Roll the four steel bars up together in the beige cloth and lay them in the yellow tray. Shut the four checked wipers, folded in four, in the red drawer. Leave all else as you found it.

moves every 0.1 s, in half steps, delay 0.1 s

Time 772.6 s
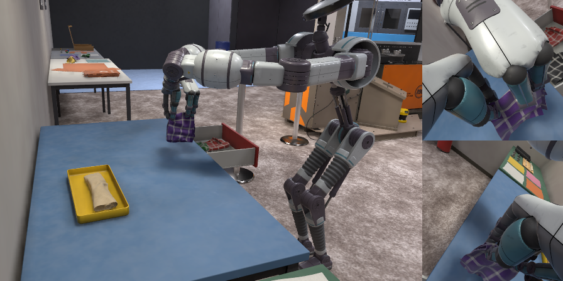C520 R483610630498600497537498407000t519544653i528565655m504562656e512565758 L463609621500600496537497407000t520455654i529437655m506438654e578556583

hold
hold
hold
hold
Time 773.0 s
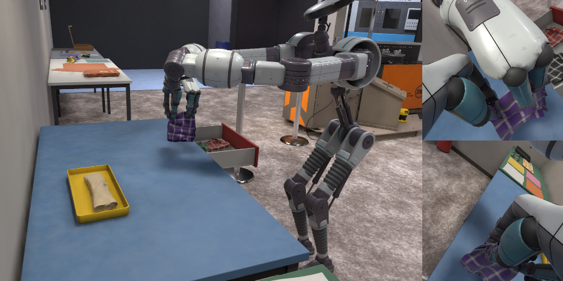C520 R483610630498600497537498407000t519544653i528565655m504562656e512565758 L463609621500600496537497407000t520455654i529437655m506438654e579556583

hold
R533500513 L531500510
R565502525499500498500 L561502522497500499500
R578500529497500499500e504506560 L577500523496500497500e553494444
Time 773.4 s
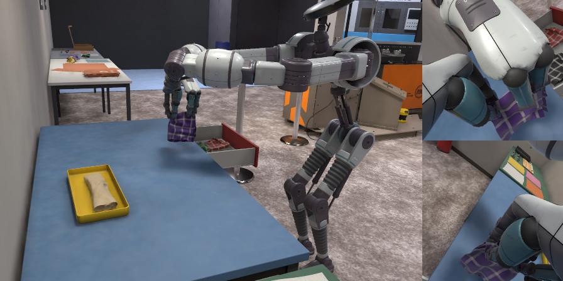C520 R487611632498600497537498407000t519544653i528565655m504562656e512566763 L467610623500600496537496407000t520455654i529437655m506438654e583557578

R578498529496500497500e505500557 L578498525e549488450
R576500530 L576500524499500498500
R576506530498500496500 L574504525498502496500
R575504528 L572502526498502496500
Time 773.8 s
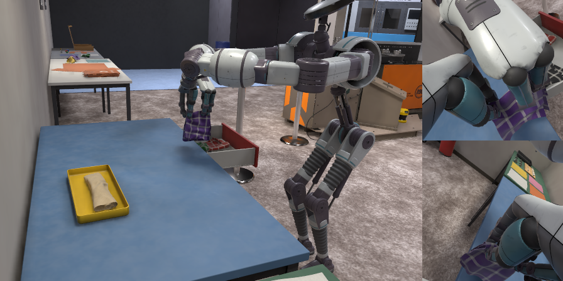C520 R506610639498600494537495407000t519544653i528565655m504562656e513566775 L486610630501600493536493407000t521455654i529436655m505438654e594555568

R575502528500500496500e507500543 L573502523498500496500e542490467
R575502528497500495500e506498541 L573502523498500496500e541488470
R572504526 L570502522497500499500e536492474
R567508526 L566506522497500499500e534496477
